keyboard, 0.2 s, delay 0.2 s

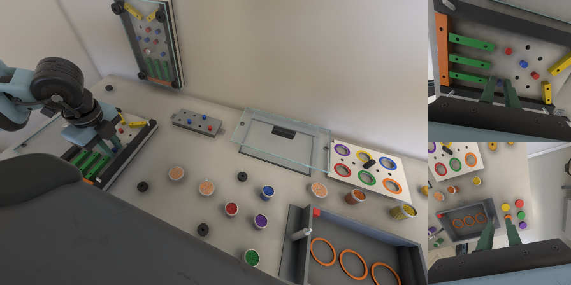R 428 247 -11, 0 100 0, 91 0 -40, 26. L -277 398 275, 0 100 0, 38 0 92, 20. Base. Camera 429, 0 80 60, 100 0 0

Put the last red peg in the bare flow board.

L> d11 r28 w3
